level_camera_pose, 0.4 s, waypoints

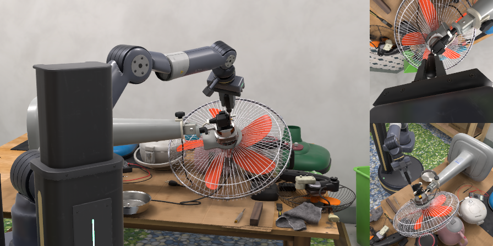R 148 323 1730, 16 78 61, -91 -13 40, 21. Camera 683, 0 22 98, 100 -1 0
R537581682516578561409487540021

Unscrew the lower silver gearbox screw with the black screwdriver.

R537582683516577561405494532000
